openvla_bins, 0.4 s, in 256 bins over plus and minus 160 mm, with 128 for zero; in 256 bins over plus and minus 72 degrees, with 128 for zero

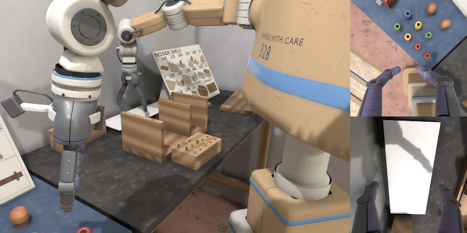R -183 -48 1150, 0 93 36, 82 21 -53, 126, tips 0 -75 146, 0 74 146. L -152 109 400, -17 93 32, -20 -35 92, 34, tips 0 26 146, 0 -25 147. Base. Camera 430, 0 -93 -36

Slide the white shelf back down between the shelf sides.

129 150 134 128 128 128 255 128 128 128 128 128 128 128 128 128 128 128 128 70 128 128 128 128 128 128 128 128 128
